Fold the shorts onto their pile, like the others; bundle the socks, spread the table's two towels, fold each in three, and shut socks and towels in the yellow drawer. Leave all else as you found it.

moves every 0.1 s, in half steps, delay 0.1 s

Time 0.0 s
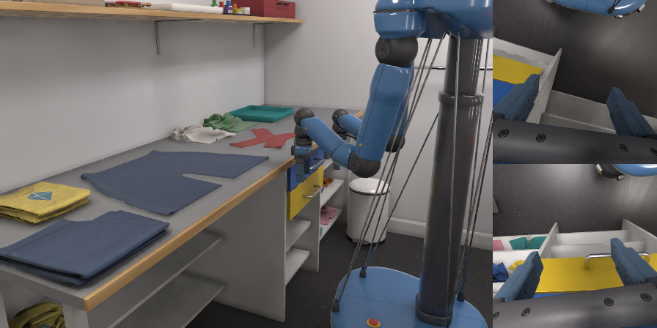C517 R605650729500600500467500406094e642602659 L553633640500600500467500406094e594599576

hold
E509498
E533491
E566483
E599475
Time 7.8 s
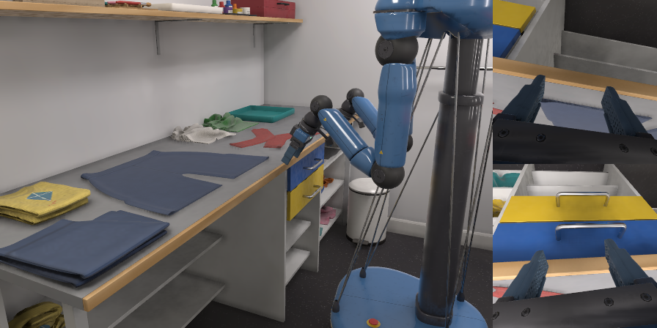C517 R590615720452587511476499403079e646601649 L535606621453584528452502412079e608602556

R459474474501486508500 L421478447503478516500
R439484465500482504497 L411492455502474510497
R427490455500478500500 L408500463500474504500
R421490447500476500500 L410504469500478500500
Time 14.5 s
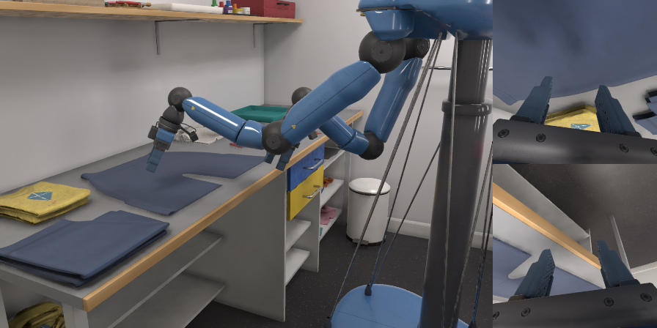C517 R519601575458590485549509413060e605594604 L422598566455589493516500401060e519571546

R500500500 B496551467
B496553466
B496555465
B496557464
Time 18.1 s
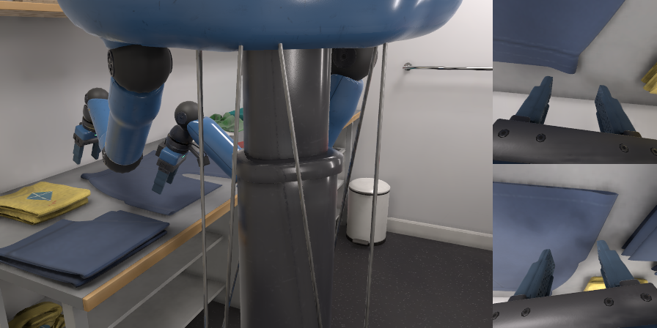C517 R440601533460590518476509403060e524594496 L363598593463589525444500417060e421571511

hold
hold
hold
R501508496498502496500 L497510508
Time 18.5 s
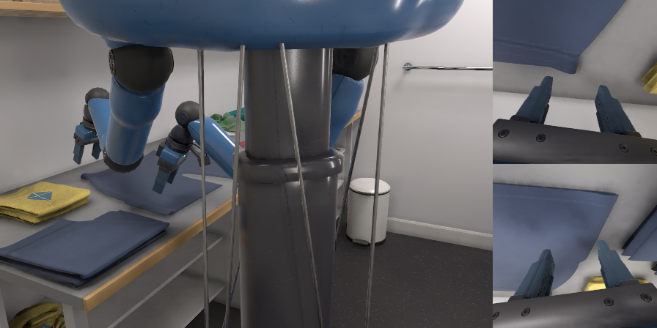C517 R440601533459590518476509403060e524594496 L363598593462589525444500417060e421571511

R498520492494504494496 L496522517498498499496
R496530488491506489500 L492536526
R497538483488508485493 L489548534499498497493
R497542483488510485500 L487552537
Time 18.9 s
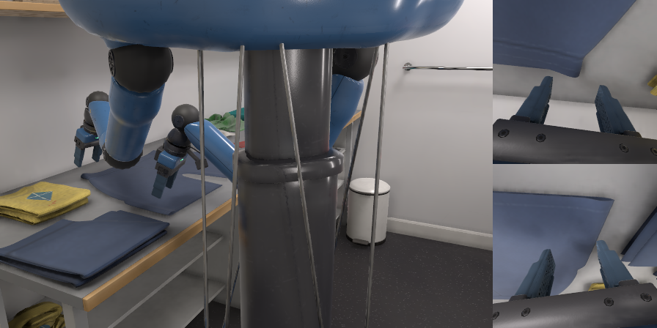C517 R439607531466593515473505404053e522594496 L362604597463590524445499417055e420567515

R497540483488510485500 L487548537499498497500
R498532484491506489500 L492538530
R498522489493504493500 L496526521
R500512493496504495500 L499514509
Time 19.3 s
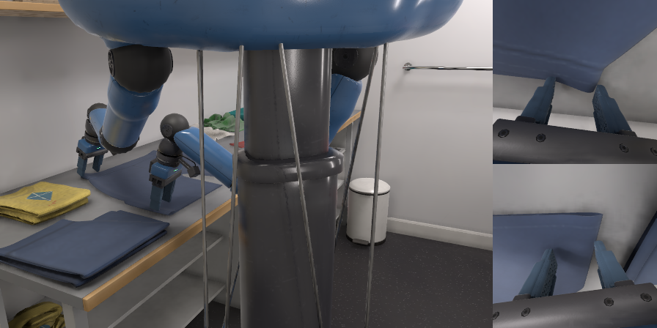C517 R439615527476597509468501405053e520593496 L360614605464591523446500416053e417558521

L501502503500500500497
R500500500500500500497 L500500500500500500496
R499500502500498500509 L500500500500500500509
hold
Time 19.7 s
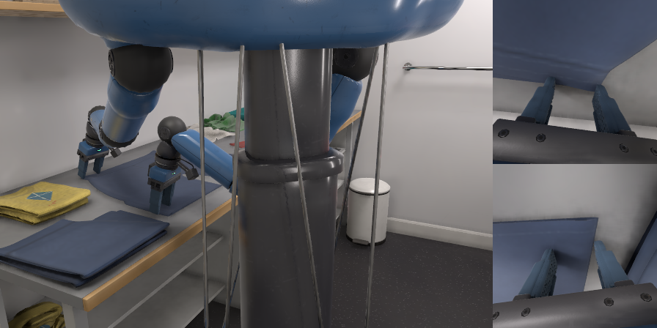C517 R438616527477597508466500406053e519592496 L359615605464591523446500416049e417557521

hold
L500500500
hold
hold
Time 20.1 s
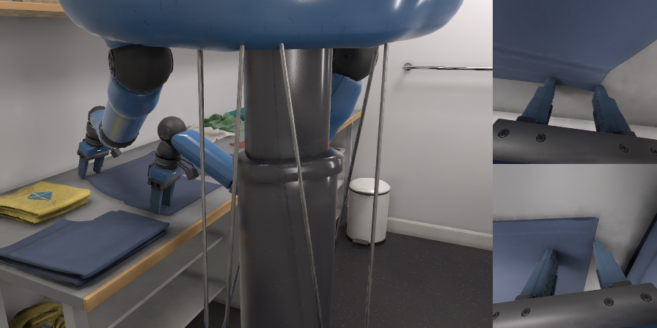C517 R438616527478597508467500406050e519592496 L359615605464591523446500416052e417557521

hold
hold
hold
R505504503 L502506504
R507510504 L506512506
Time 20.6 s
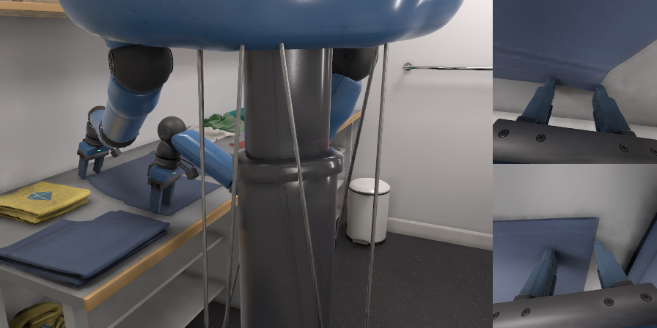C517 R438616527477597508467500406052e520592496 L359615605464591523446500416052e417557521

R505508503
hold
R503508502
hold
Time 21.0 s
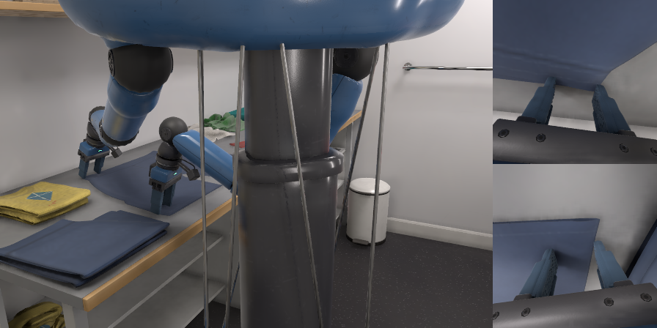C517 R439616527477597509467501406052e520593496 L360615606464590523446500416052e417556522

R503508502498502499500
R503506502 L503508502
R503504502 L503504502
hold
R502504501
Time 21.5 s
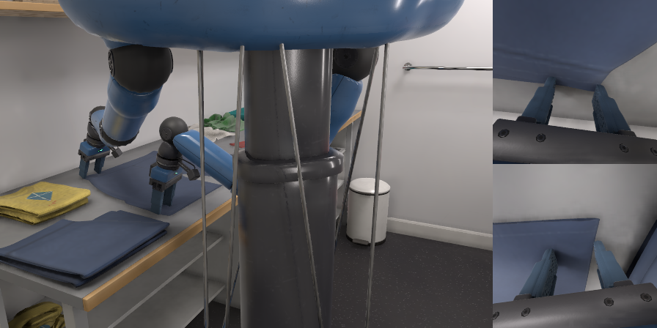C517 R439616527477597508467500406052e520593496 L360615606464590523446500416052e417556522

R502504501498500499494 L501504498500500500494
hold
hold
R502504501500500500500
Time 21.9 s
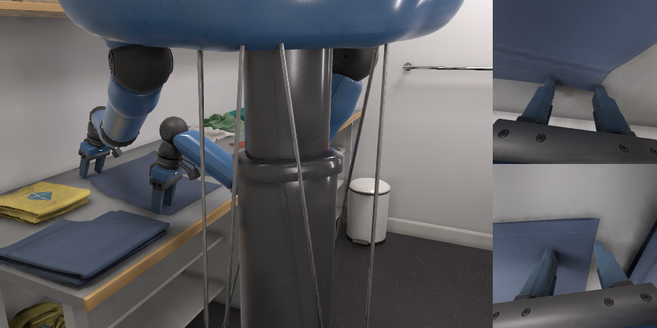C517 R439616528477597508467500406051e520593496 L360615606464590523446500416048e418557521

R501504498
hold
hold
R501504498498500499495 L501504498498500499495
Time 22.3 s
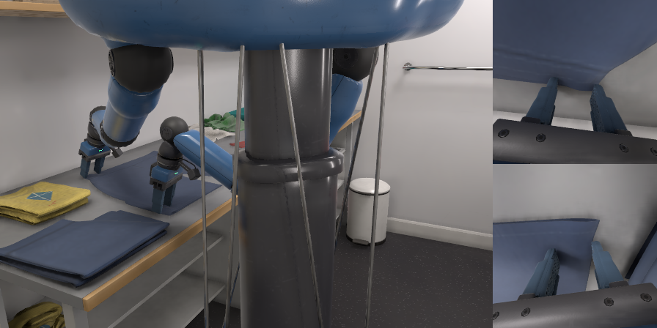C517 R439616528477597508467500406046e520593496 L360615606464590523446500416046e418557521

hold
hold
hold
R499504497500500500494 L499504497500500500494
hold
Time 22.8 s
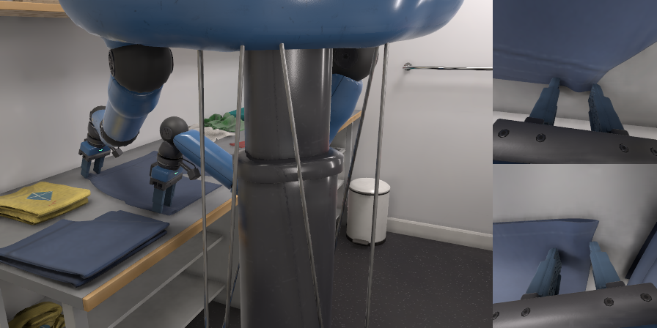C517 R439616528477597508467500406036e520593496 L360615606464590523446500416036e418557521

hold
hold
R501504498498500499495 L498504499498500499495
hold
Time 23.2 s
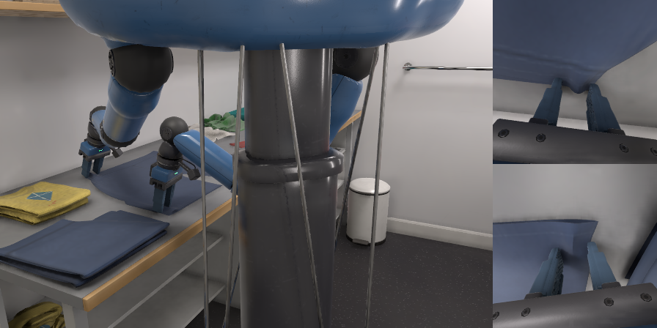C517 R439616528477597509467500406031e520593496 L360615606464590523446500416031e417557522

hold
hold
R499504497498500499495 L499504497500500500495
hold
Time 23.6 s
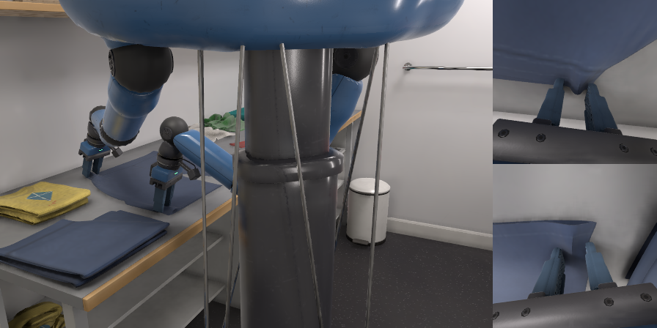C517 R439616528477597508467500406026e520593496 L360615606464591523446500416026e417557521

hold
hold
R501504498500500500494 L498504499500500500494
hold
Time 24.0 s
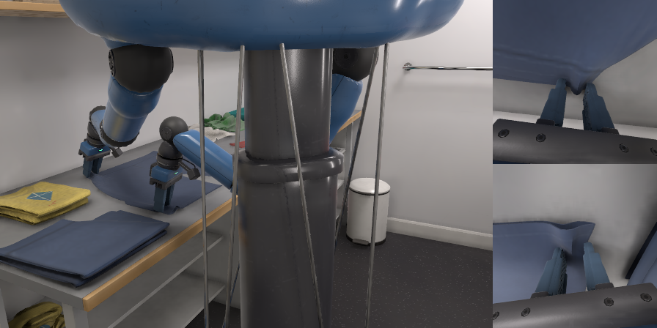C517 R439616528477597508467500406021e520593496 L360615606464590524446501416021e417557521

hold
hold
R499504497498500499495 L498504499498498499495
hold
L498504499500500500500
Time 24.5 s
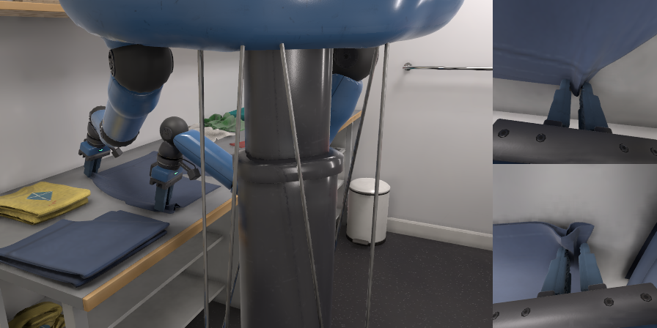C517 R439616528477597508467500406017e520593496 L360615606465591523446500416016e417556522

hold
R501504498500500500494 L499504497500500500495
hold
hold
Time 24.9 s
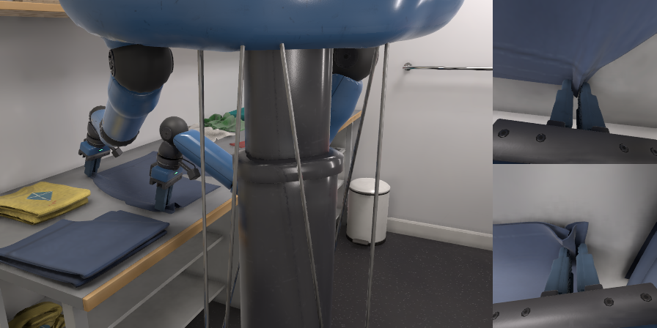C517 R439616528477597509467500406012e520593496 L360615606465591523446501416012e417557521

hold
R501504498498500499496 L498506499499500502495
hold
hold
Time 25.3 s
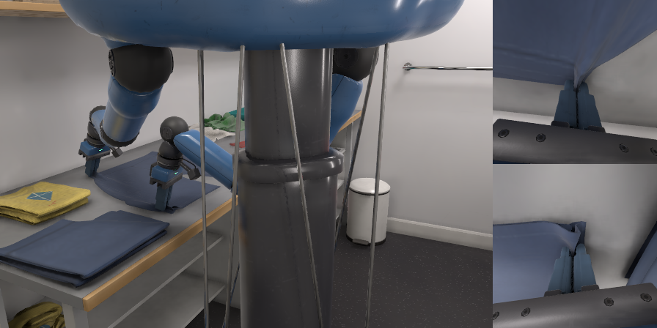C517 R439616528477597508467500406007e520593496 L360615606464590523446500416006e418557521

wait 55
R501494498502498501500 L498500499499500497500
R500480500504498505500 L500494500
R499462502509496508500 L500484500501500498490
R502446504512494511500 L501476498503500499500
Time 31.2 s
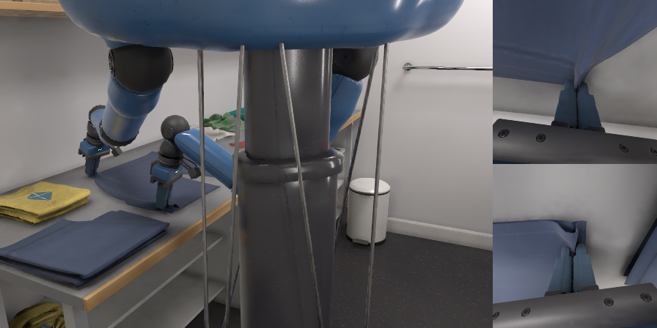C517 R439613528474596510468502405006e521593495 L360614606465591523446501416006e417557521

R503442507513492513500 L501476498504500498500
R502442511513492513500 L502480501502500497500
R503444514511494512500 L501486503502500497500
R505444518511494512495 L501488503
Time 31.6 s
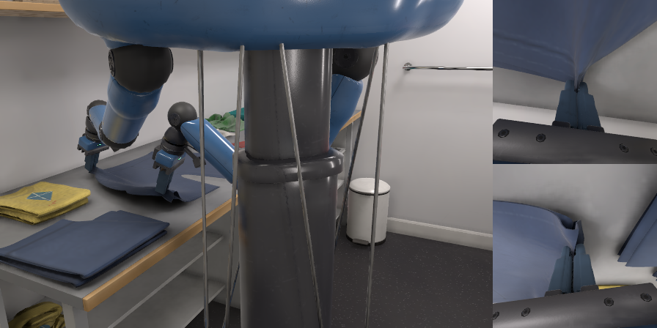C517 R440600530464592518473508404006e521593496 L361609606467591525446503416005e417557521

R507446522511492512500 L502490501501500498500
R509448523513492513500 L503488502502500497500
R509448526513494513500 L503486502
R509450526513494513500 L503486502504500498500
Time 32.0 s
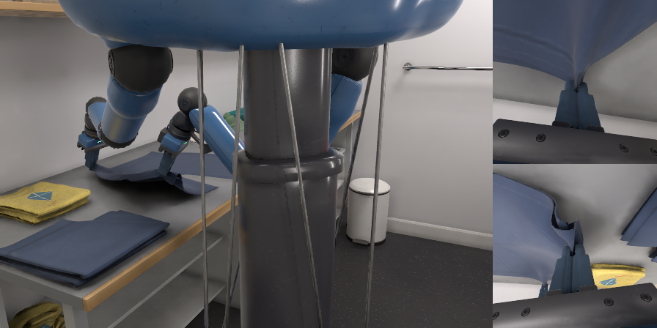C517 R441589535454586524477514404004e521593497 L361607607469591526446506416005e417557521

R510450528513492513500 L503490502
R513452531514492514500 L502492501502500497500
R514452533514492514500 L503492502502500497500
R515456534513492513500 L503490502502500497500
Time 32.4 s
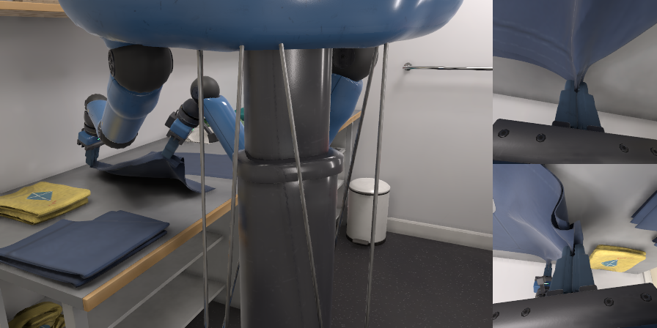C517 R444578542444578529480522404004e523593500 L362605607471592528447508416005e416557521

R516458537513494513500 L503492502502502497500
R516460537513494513500 L501492503502502497500
R518462538513494513500 L502492501504500498500
R518464541513494513500 L503492502504500498500
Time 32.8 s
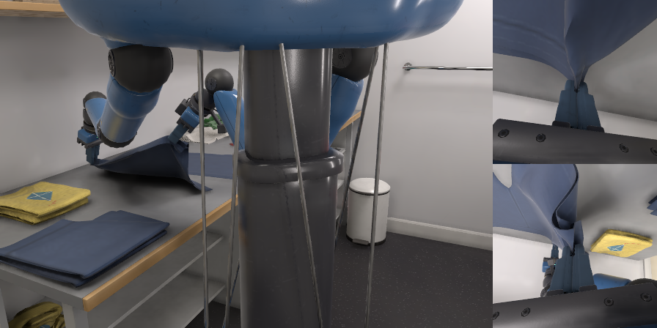C517 R447569550435569533483529406004e525593504 L362603608473592529446511416005e416557520

R520466542511492512500 L503492502502500497500
R520468542511494512500 L502492504502500497500
R518476534511496509500 L503494502
R513482523507496507500 L502496501
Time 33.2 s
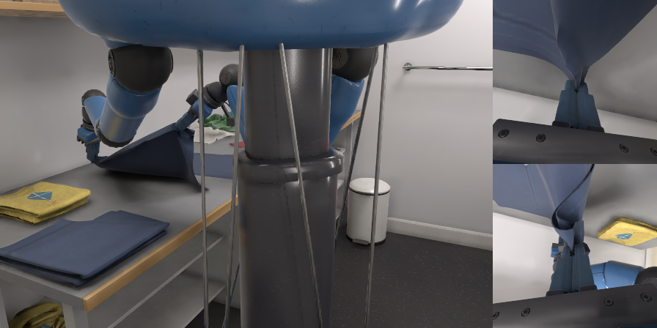C517 R452562559428560535484535408004e528593508 L363602609475592531447513417005e416557520

R507490512
R503496502502500501500
hold
hold
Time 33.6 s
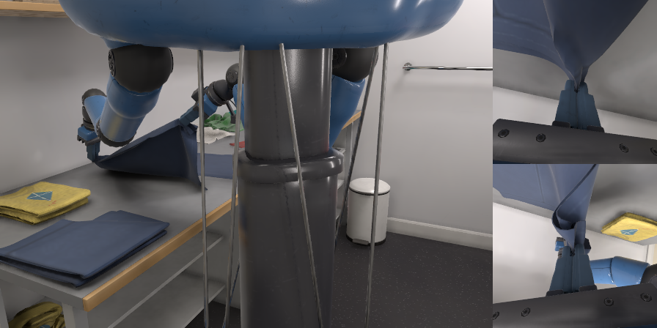C517 R453560562426557536484537408004e528593509 L363602609475592531447514417005e416557521

hold
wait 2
B502498500
B507494500
B512489500
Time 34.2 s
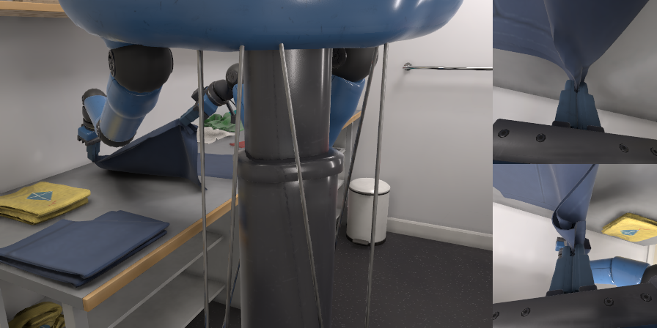C517 R453560562426557536484537409004e529593509 L363601609475592531447514417005e416557521

L502500504500500500500 B517484500
B521480500
B525477500
B528475500
